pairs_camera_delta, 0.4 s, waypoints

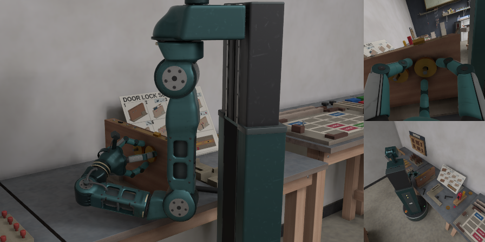R -113 105 1442, 79 -14 60, 44 82 -38, 59, tips 0 -38 152, 32 19 153, -32 19 152. Base. Camera 592, 0 -97 -23

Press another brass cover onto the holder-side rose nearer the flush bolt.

position x=-29 y=-1 z=-16 rotation rx=-0.1 ry=-0.4 rz=+0.0 grip=+3 thumb thumb_x=+0 thumb_y=-1 thumb_z=+0 index index_x=+1 index_y=+1 index_z=+0 middle middle_x=-2 middle_y=+1 middle_z=+0 | base forward=+0 left=+0 turn_left=+0.0
